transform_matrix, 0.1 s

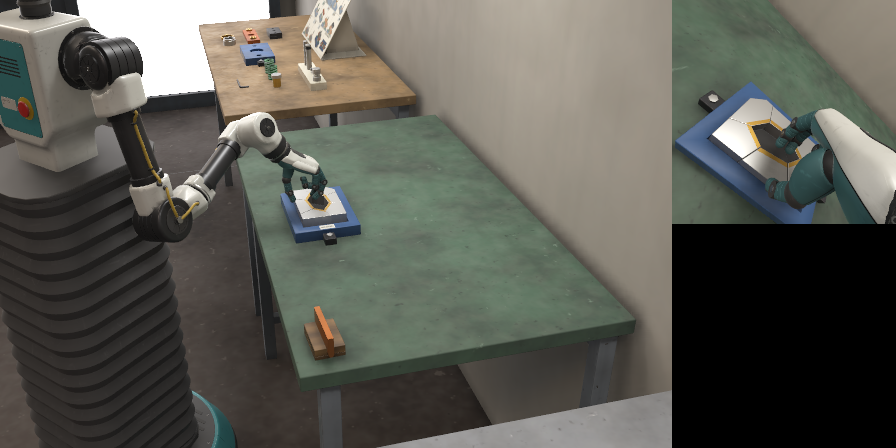R 392 -342 73, 0 0 -100, 83 -56 0, 39, tips 15 19 124, 24 74 125, 6 74 126, -10 41 63, -22 40 57. Base. Camera -933 -1413 918, 71 52 -48, 58 -82 -3
matrix: 0.561 0.828 0.001 0.392 0.828 -0.561 -0.001 -0.342 0.000 0.001 -1.000 0.073; gripper: 0.039; thumb: 0.015 0.019 0.124; index: 0.024 0.074 0.125; middle: 0.006 0.074 0.126; ring: -0.010 0.041 0.063; little: -0.022 0.040 0.057
base: 0.000 0.000 0.000

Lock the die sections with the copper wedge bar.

matrix: 0.561 0.828 0.000 0.392 0.828 -0.561 -0.001 -0.341 -0.001 0.000 -1.000 0.077; gripper: 0.040; thumb: 0.015 0.020 0.124; index: 0.024 0.073 0.125; middle: 0.006 0.074 0.125; ring: -0.010 0.041 0.065; little: -0.022 0.040 0.058
